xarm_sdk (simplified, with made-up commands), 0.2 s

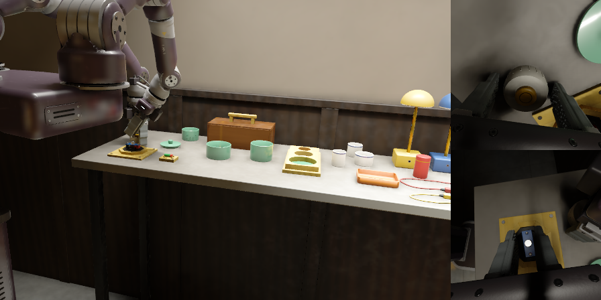R 446 56 79, -14 56 -82, 97 25 1, 26. L 549 117 18, 0 0 -100, -48 -88 0, 76. Base. Camera -498 -764 379, 86 43 -28, 46 -89 4
right.set_servo_cartesian([446.3, 55.9, 79.3, 179.5, -35.2, 104.9])
right.set_gripper_position(232)
left.set_servo_cartesian([548.6, 116.8, 18.4, 180.0, 0.3, -28.6])
left.set_gripper_position(690)
base.move(0.0, 0.0, 0.0)

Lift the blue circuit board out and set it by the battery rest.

right.set_servo_cartesian([446.3, 55.7, 58.0, 179.5, -35.2, 105.2])
left.set_servo_cartesian([548.8, 116.8, 18.7, 180.0, 0.3, -28.6])
base.move(0.0, 0.2, 0.0)
